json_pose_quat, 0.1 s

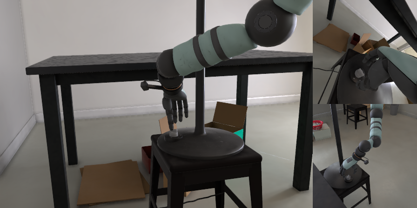R 469 243 490, -1 -7 -100, 95 -30 1, 60, tips 15 10 124, 24 85 126, 5 85 125, -14 84 122, -36 84 110. Base. Camera -429 487 769, 95 -20 -22, -21 -98 -2
{"arm": {"position": [0.469, 0.243, 0.490], "rotation": [0.023, 0.807, 0.589, -0.025], "gripper": 0.060, "thumb": [0.015, 0.010, 0.124], "index": [0.024, 0.085, 0.126], "middle": [0.005, 0.085, 0.125], "ring": [-0.014, 0.084, 0.122], "little": [-0.036, 0.084, 0.110]}, "base": [0.000, 0.000, 0.000]}

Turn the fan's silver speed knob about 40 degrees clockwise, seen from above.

{"arm": {"position": [0.454, 0.259, 0.516], "rotation": [0.023, 0.807, 0.589, -0.027], "gripper": 0.065, "thumb": [0.015, 0.007, 0.124], "index": [0.024, 0.087, 0.126], "middle": [0.005, 0.087, 0.125], "ring": [-0.014, 0.087, 0.122], "little": [-0.036, 0.086, 0.109]}}
